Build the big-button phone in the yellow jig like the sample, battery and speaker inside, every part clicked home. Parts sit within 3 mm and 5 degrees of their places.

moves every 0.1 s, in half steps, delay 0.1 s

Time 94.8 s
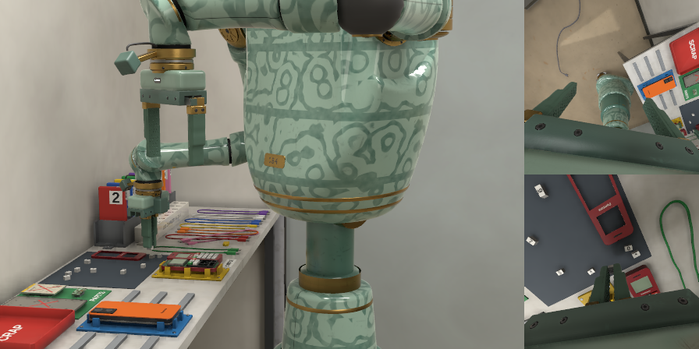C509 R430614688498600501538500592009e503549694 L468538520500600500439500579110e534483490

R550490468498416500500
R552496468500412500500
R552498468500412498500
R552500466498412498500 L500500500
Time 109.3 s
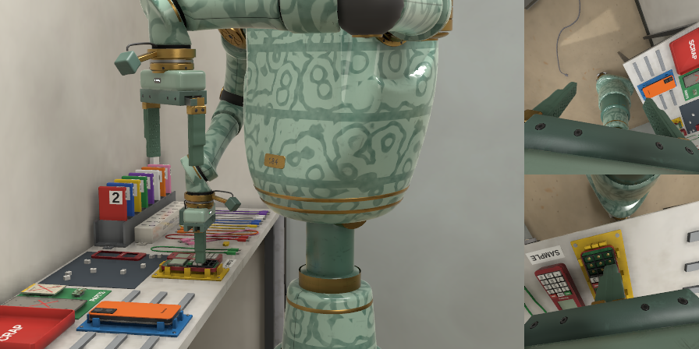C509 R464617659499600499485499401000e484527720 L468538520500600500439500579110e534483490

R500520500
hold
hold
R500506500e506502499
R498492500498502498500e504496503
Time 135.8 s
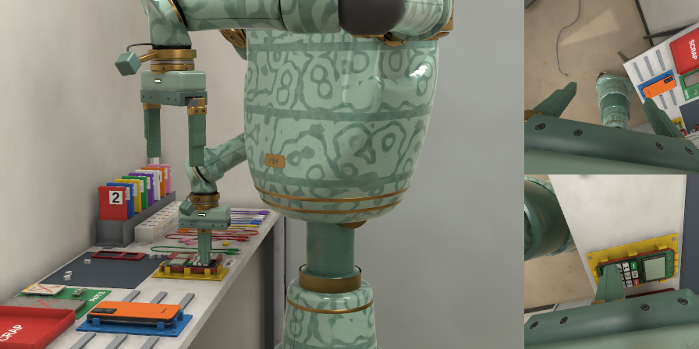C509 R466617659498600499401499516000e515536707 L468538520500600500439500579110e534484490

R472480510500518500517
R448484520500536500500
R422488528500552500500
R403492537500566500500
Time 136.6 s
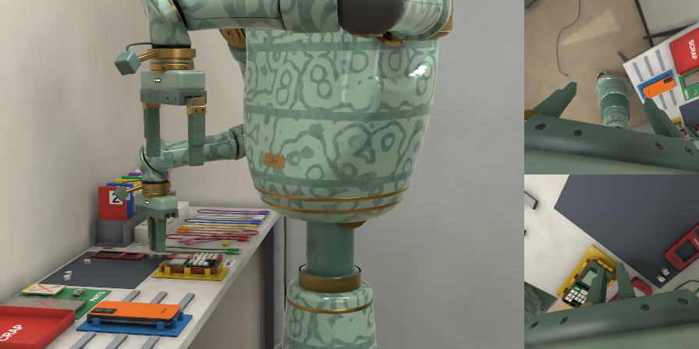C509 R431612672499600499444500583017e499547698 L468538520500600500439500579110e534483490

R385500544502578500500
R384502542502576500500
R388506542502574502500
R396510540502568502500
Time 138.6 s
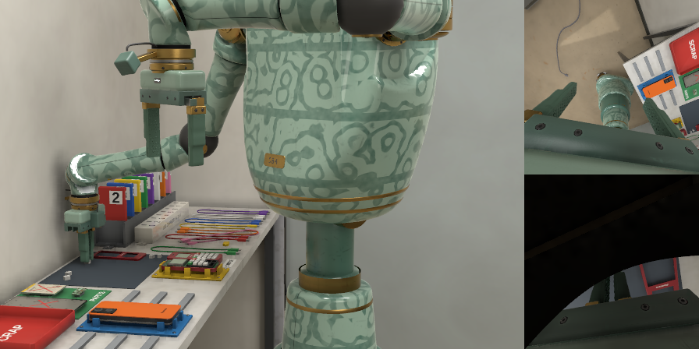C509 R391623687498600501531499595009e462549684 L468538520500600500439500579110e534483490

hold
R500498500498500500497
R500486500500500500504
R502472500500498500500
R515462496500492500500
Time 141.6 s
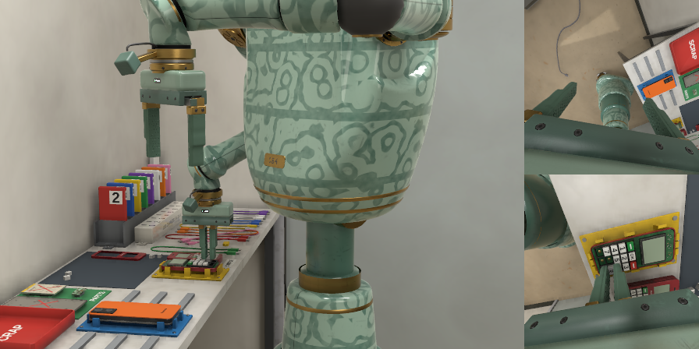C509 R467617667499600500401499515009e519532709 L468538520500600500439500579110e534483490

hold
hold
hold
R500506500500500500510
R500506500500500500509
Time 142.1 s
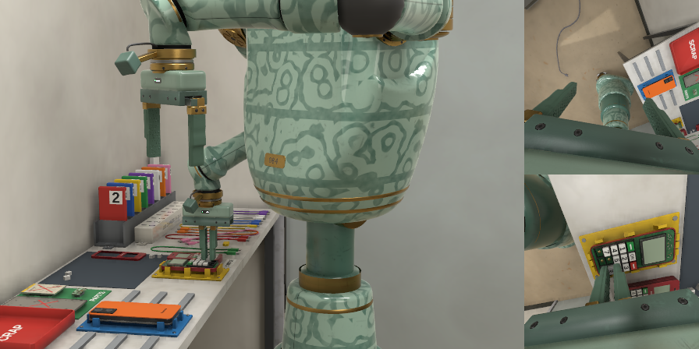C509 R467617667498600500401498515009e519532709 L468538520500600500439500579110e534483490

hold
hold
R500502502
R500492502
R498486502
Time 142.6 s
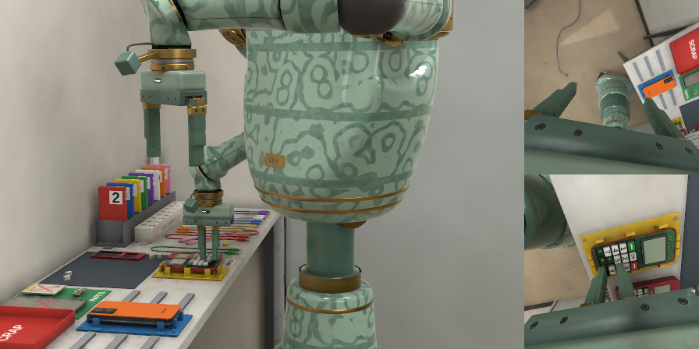C509 R467617667498600500401498515018e519532709 L468538520500600500439500579110e534483490

R498488502
hold
R502498500
R500498500498500500483
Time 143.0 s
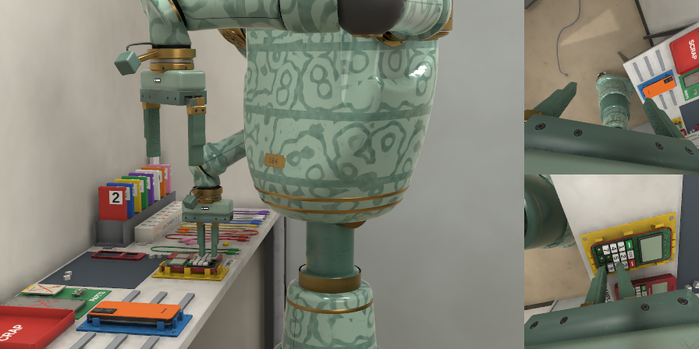C509 R467615667498600500401498515018e519531710 L468538520500600500439500579110e534483490

hold
R500500500500500500500
R502500500
hold
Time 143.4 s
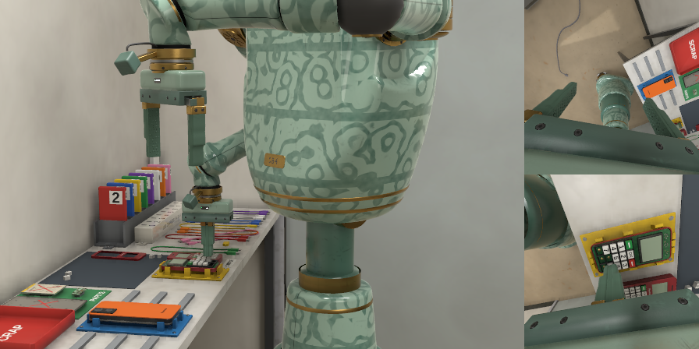C509 R467615667499600499401499515000e519531710 L468538520500600500439500579110e534483490

R500506500
R500514500
R500516500
R500516500e504508490
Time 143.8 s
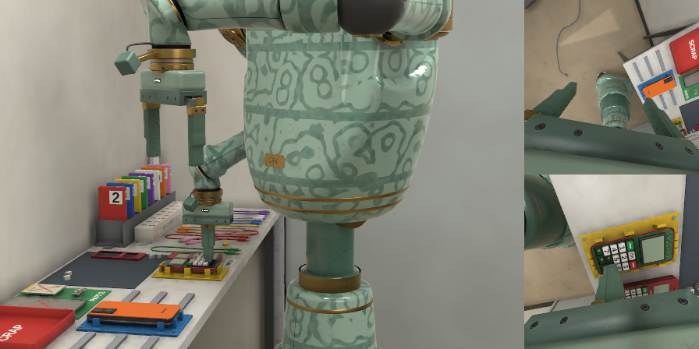C509 R467617667499600499401499515000e519532709 L468538520500600500439500579110e534483490

R500516500
R500520500
hold
hold
R500506500
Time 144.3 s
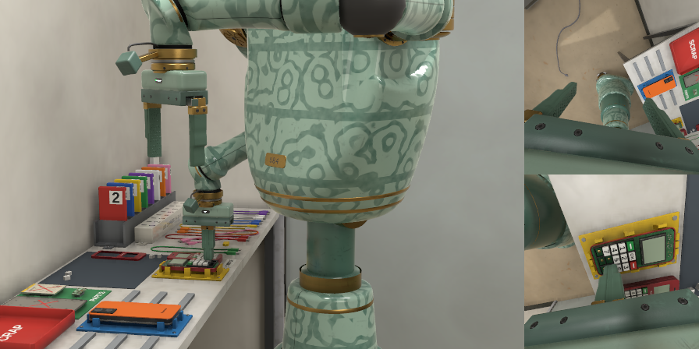C509 R467617667498600500401498515000e520532709 L469538519500600500439500579110e534483490

R500492502500502500500
R493484507500510500500
R486480514500522500521
R471482530500542500500
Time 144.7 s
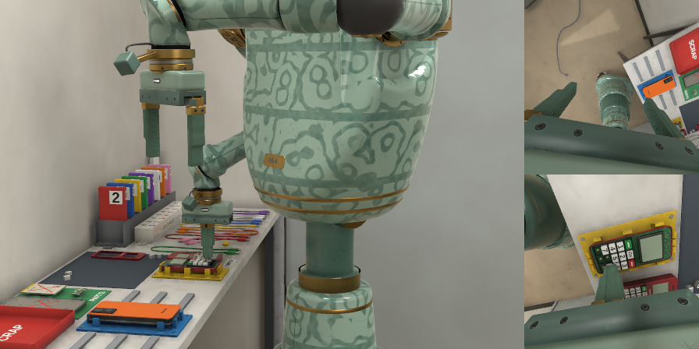C509 R466615668498600500402498520000e520532709 L468538520500600500439500579110e534483490

R456486543498558500500
R445492552498570500500
R442496555500576500500e492526476
R442498557502578500500e486532473
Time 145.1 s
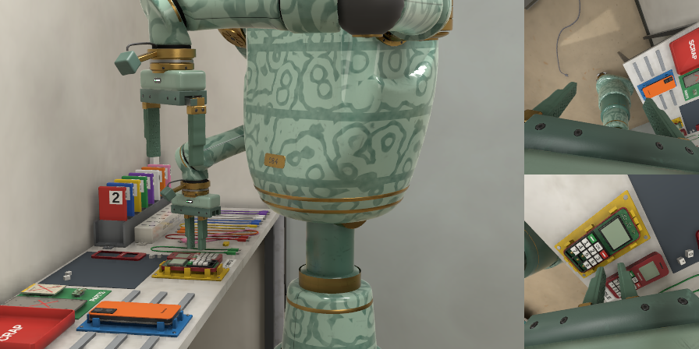C509 R456613677499600499420499561021e519535706 L468538520500600500439500579110e534483490

R444498558502578500500e477530478
R442502557500578500500e469530481
R442504555500576500500e463530480
R445510552502572500500
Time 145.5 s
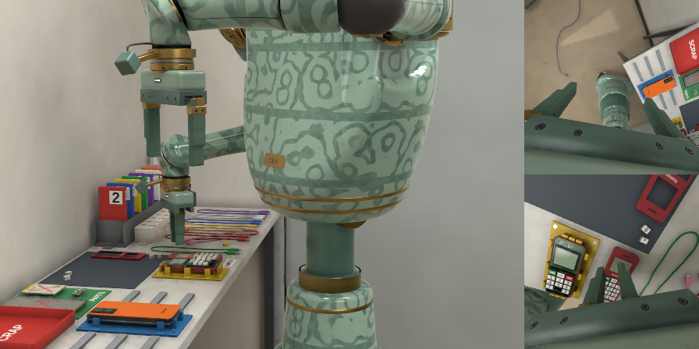C509 R443613690499600500467500594021e513542701 L468538520500600500439500579110e534483490

R451518549502566500500
R466530535502548502500
R478536521502528502500
R490524511502512500500
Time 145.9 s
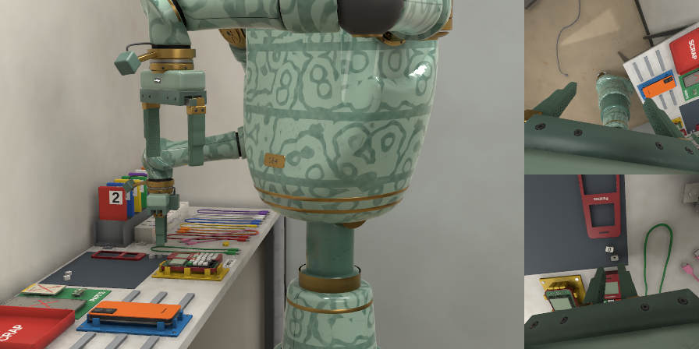C509 R435617698498600500506500600021e506546698 L468538520500600500439500579110e534483490

hold
hold
hold
hold
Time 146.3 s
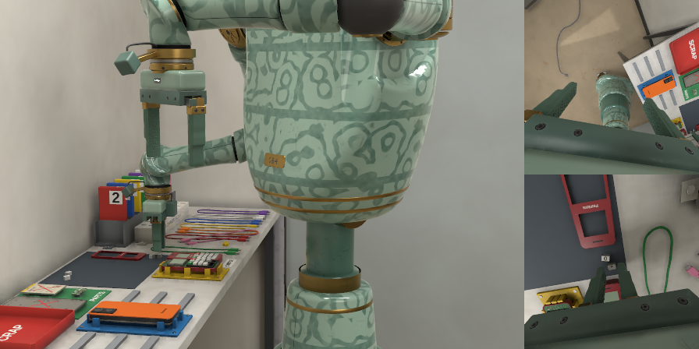C509 R433620699498600501512499599021e505547697 L468538520500600500439500579110e534483490

hold
R502508500500502500500
R502514500
R500514500500502500500
R500512502
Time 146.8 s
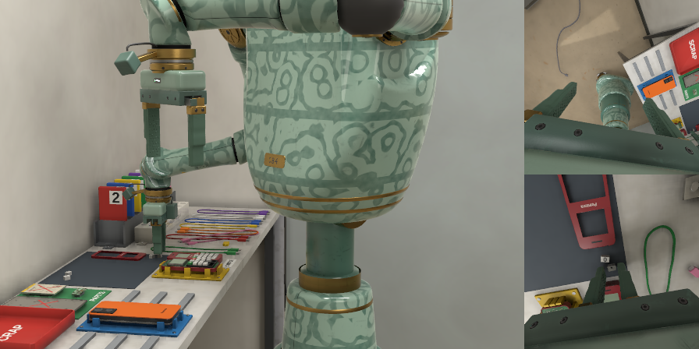C509 R433622699498600501513499599021e504547697 L468538520500600500439500579110e534483490

hold
R502502500
hold
R500500500500500500488
R500500500
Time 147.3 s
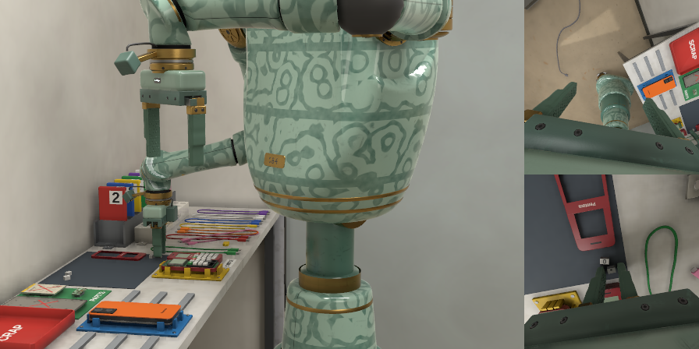C509 R433623699498600501513499599021e504547696 L468538520500600500439500579110e534483490

hold
hold
R500492500500500500496
R500480500
R505466495
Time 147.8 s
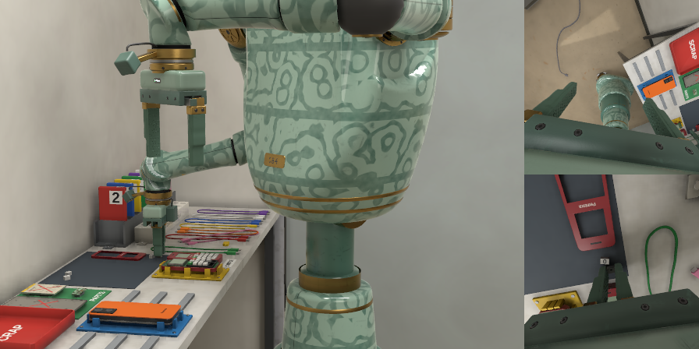C509 R433623699498600501513499599013e504547696 L468538520500600500439500579110e534483490

R515454484
R533456463
R551468439498502500500e555498475
R563482425e565500460
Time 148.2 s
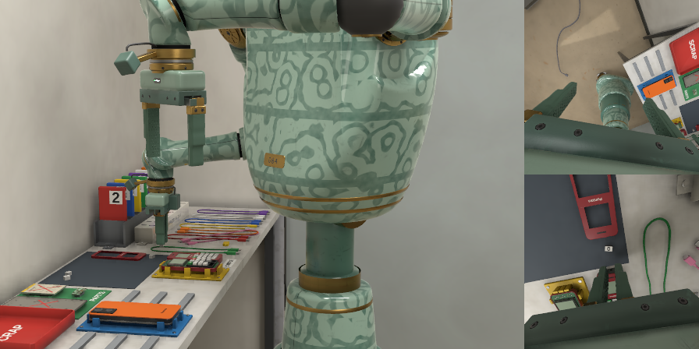C509 R438614694498600501513499599013e513546695 L468538520500600500439500579110e534483490

R570492418
R573498415
R573502413
R571504416
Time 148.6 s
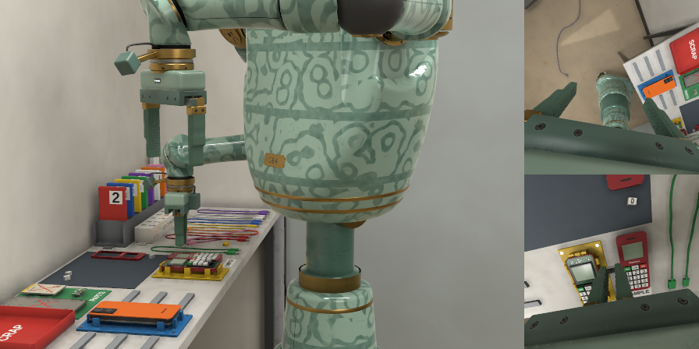C509 R453612677498600500514500599013e527544685 L468538520500600500439500579110e534483490

R568504420
R557506435500502500500e540480480
R540510454e522484504
R522510475
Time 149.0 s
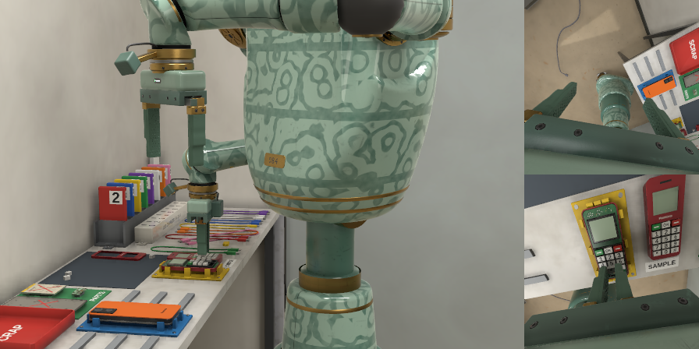C509 R466613661498600501515500599013e536541680 L468538519500600500439500579110e534483490

R510506491
hold
hold
hold
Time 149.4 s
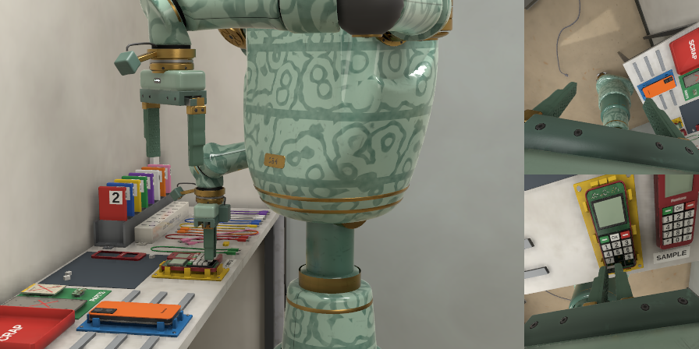C509 R468614659498600500515500599013e537540680 L468538520500600500439500579110e534483490

R500506500500500502500
R500512500499500504500
R500516502
R502516500
R500510500
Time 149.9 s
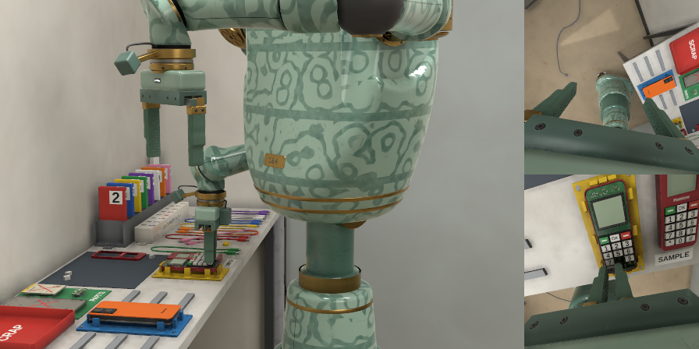C509 R468617659496600500515501599013e537540680 L468538520500600500439500579110e534483490

hold
hold
hold
R500506502500500500510
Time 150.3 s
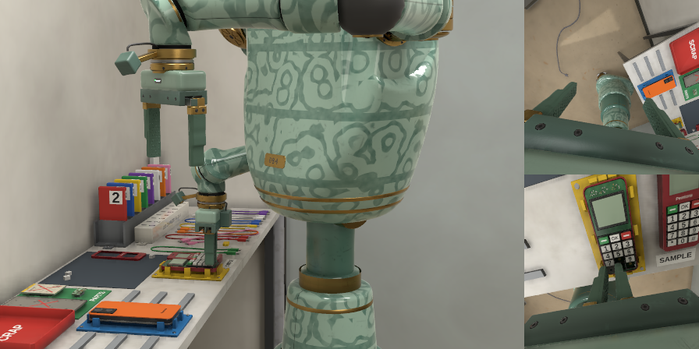C509 R469617659496600500515501599013e537540680 L468538520500600500439500579110e534483490

R500506502500500500509
hold
R498498500
R498494500
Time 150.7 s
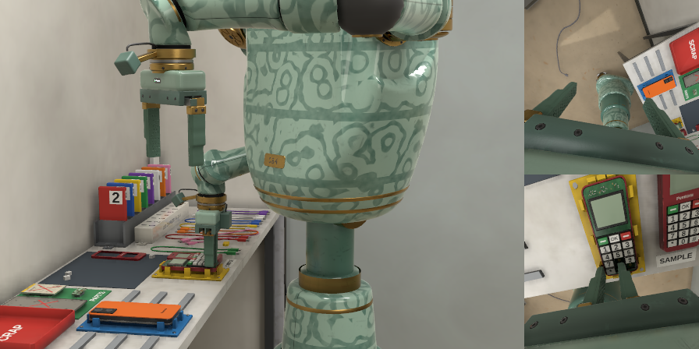C509 R468618659496600500515501599022e536540681 L468538520500600500439500579110e534483490

R500484500
R500482500
R500488500501500496500
R500494500
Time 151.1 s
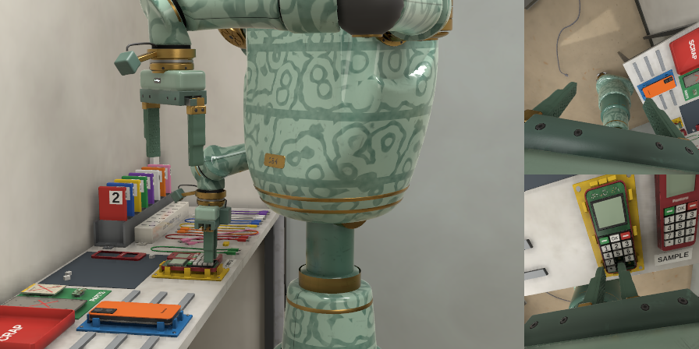C509 R468615659496600500515501599022e537540680 L468538520500600500439500579110e534483490

hold
hold
R502500500500500500478
hold
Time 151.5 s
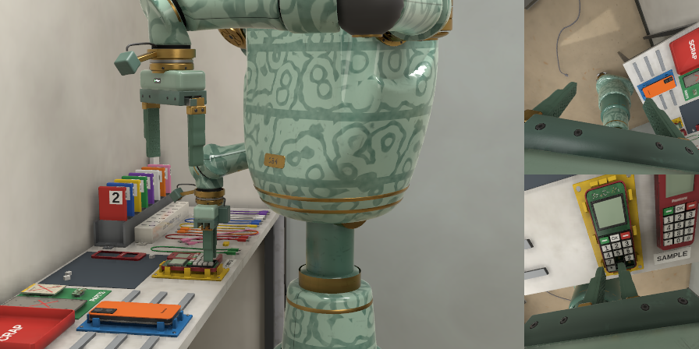C509 R468615659498600500515500599017e537540680 L468538520500600500439500579110e534483490

hold
hold
hold
R500506500
R500514500
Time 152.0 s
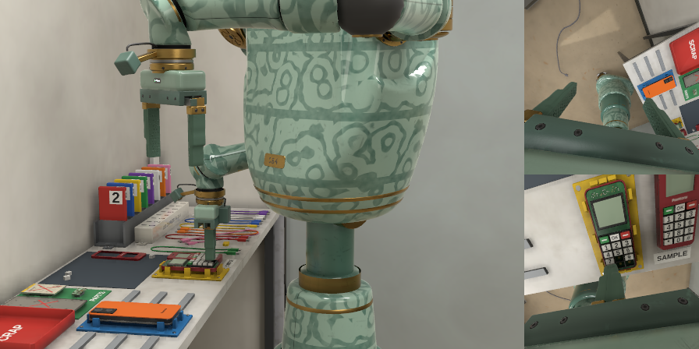C509 R468615659498600500515500599000e537540680 L468538520500600500439500579110e534483490

R500516500
R500516500
R500516500
R500518500
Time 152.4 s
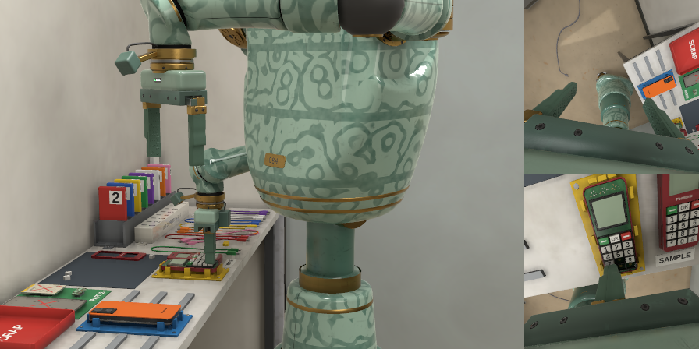C509 R468617659497600500515500599000e536541680 L468538519500600500439500579110e534483490

R500520500
hold
hold
R500506500
R498492502
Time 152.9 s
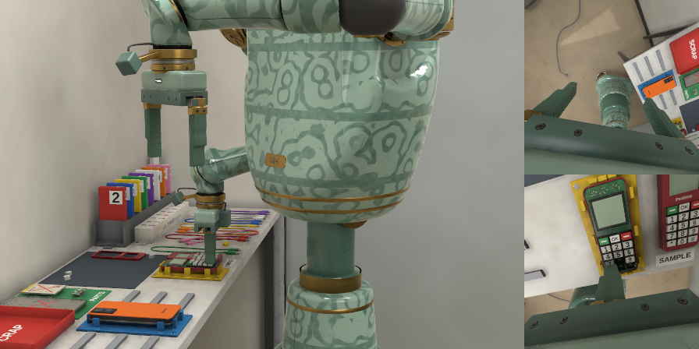C509 R468617659497600500515500599000e536541680 L468538519500600500439500579110e534484490

R488482512498502500500
R475476526500506500521
R454482547500510500500
R434488566500514500500
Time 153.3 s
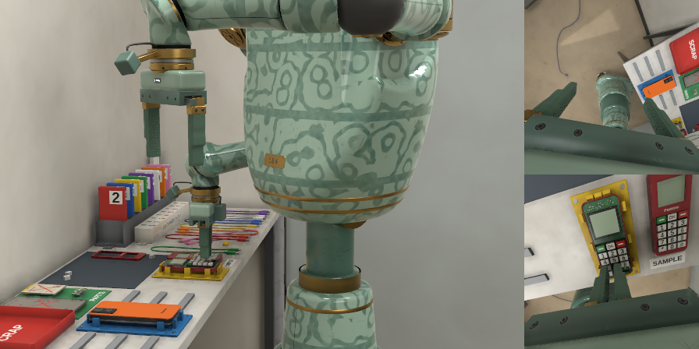C509 R464614663498600500518500598021e535541681 L468538520500600500439500579110e534483490

R422494578500516500500
R419496584500518500500
R420498582500518500500
R420500582500518500500
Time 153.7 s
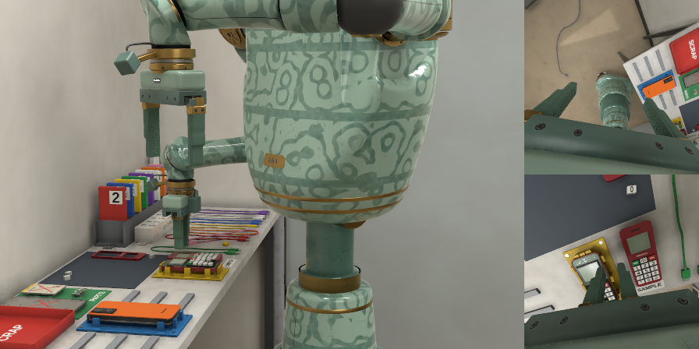C509 R448613680498600500530501595021e522546687 L468538520500600500439500579110e534483490

R422508578502516500500
R427516573502514500500
R446530556500512500500
R468538535
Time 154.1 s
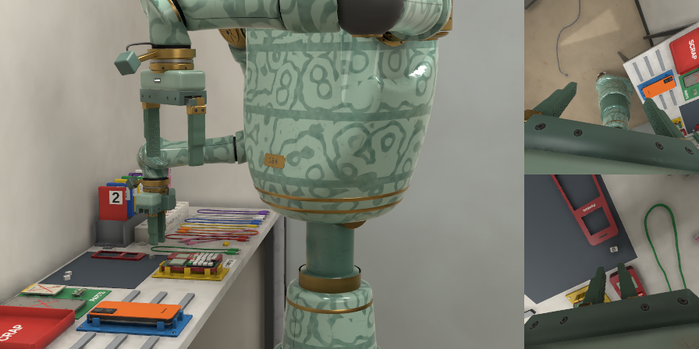C509 R431615696499600500541500591021e506549694 L468538520500600500439500579110e534483490

R487528516502502502500
hold
hold
hold
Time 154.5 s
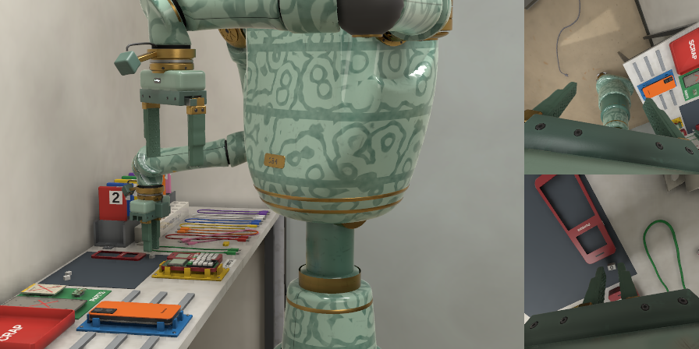C509 R429620699498600501543500591021e501549694 L468538520500600500439500579110e534483490

hold
hold
R500506500
R500514500
R500516500
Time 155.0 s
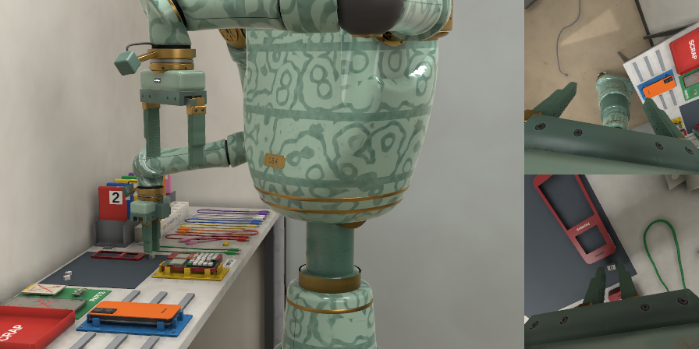C509 R429621699498600501542500591021e500550694 L468538520500600500439500579110e534483490

R500512500
R500506498
hold
R500500500
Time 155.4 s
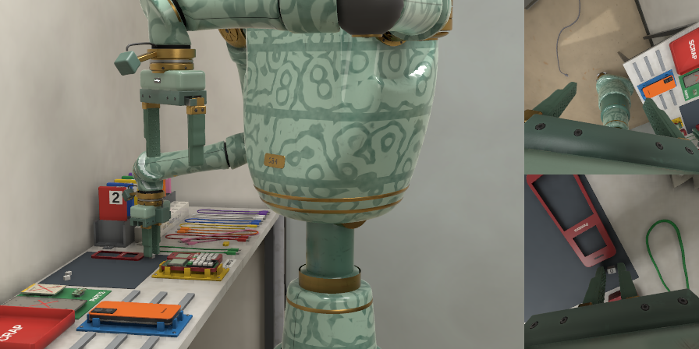C509 R429623698498600501542500591021e500550693 L468538520500600500439500579110e534483490

R500500500500500500488
hold
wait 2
R500498500500500500496
R500486500
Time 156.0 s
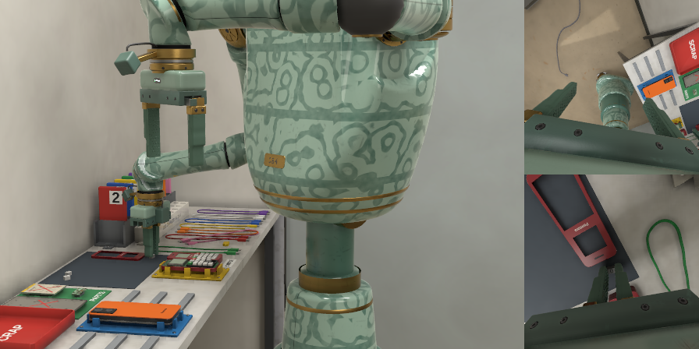C509 R429623698498600501542500591013e500550693 L468538520500600500439500579110e534483490

R502472500
R512458490500498500500
R526454478500494500500
R548462457500490498500
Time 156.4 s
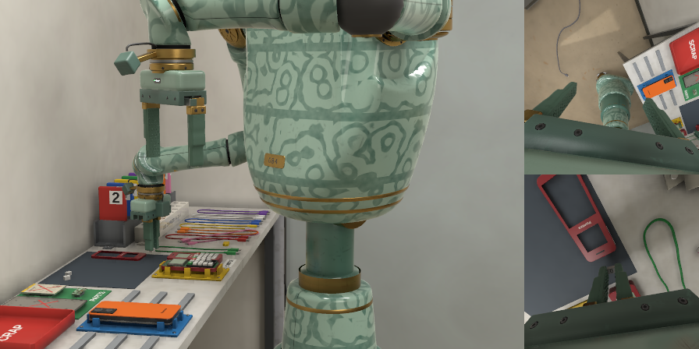C509 R429618698498600501542500591013e502549694 L468538520500600500439500579110e534483490

R569476440500486498500
R580488430500484500500e578490470
R585496425498484500500
R585500425498484498500
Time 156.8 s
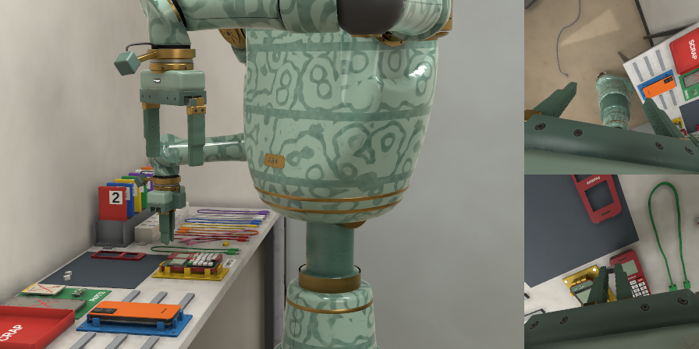C509 R445612684497600501532500595013e520546689 L468538520500600500439500579110e534483490

R583502427498482498500
R581504428500482500500
R576506434500484500500
R557508451498490500500
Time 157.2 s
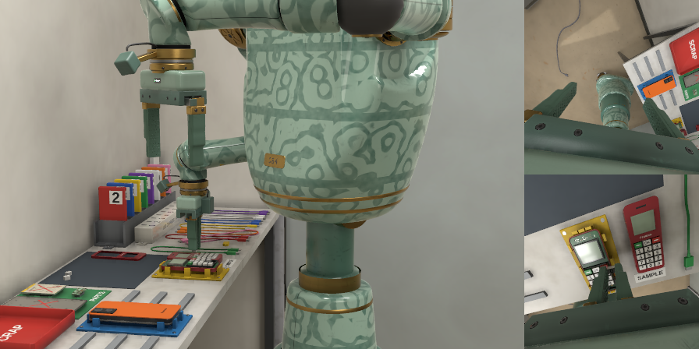C509 R462613669498600501520500598013e534541683 L468538520500600500439500579110e534483490

R535510469498494500500
R517508485
hold
hold
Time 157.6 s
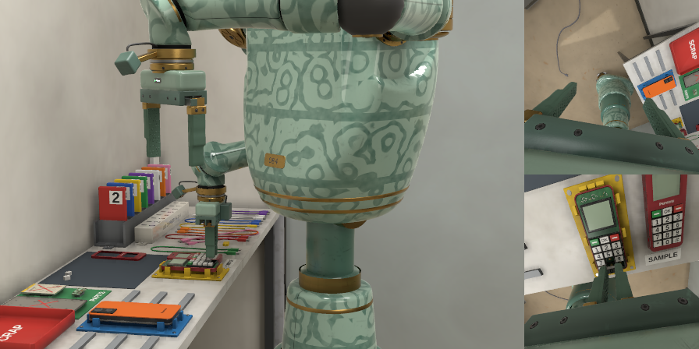C509 R469614663498600500516500599013e538539681 L468538520500600500439500579110e534483490

hold
R500506502
R500512502502500502500
R500516502
R500516500
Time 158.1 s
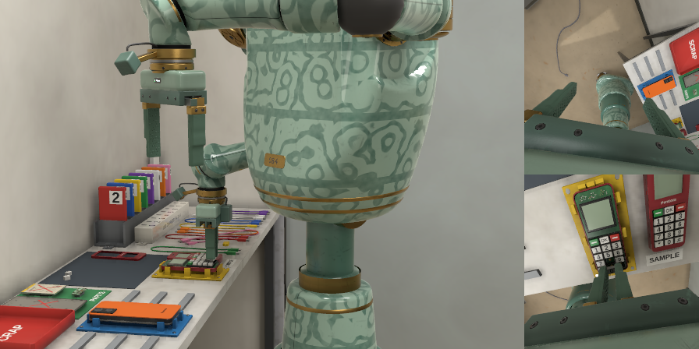C509 R469616663497600501516500599013e538539681 L468538520500600500439500579110e534483490

R500510500
hold
hold
R500506500500500500510
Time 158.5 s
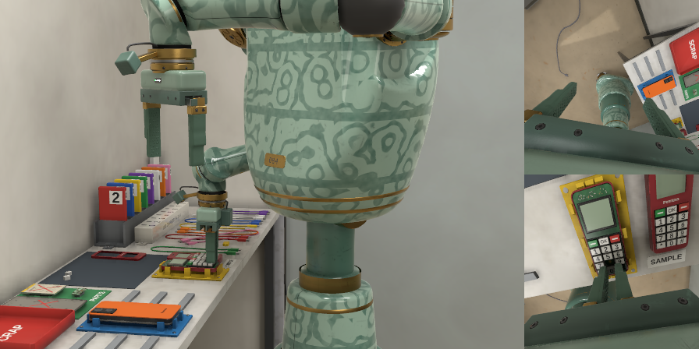C509 R469617663497600501516500599013e537539681 L468538520500600500439500579110e534483490

R500506500500500500509
R501506496
hold
R501504496
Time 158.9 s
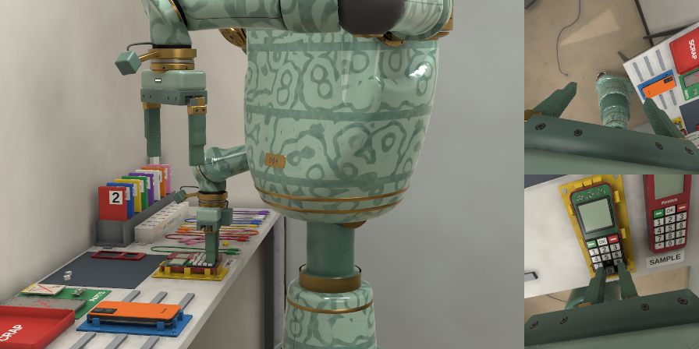C509 R469617664496600501516500599022e537539681 L468538520500600500439500579110e534483490

R501496496
R501486496
R500486500498500498500
R500490500
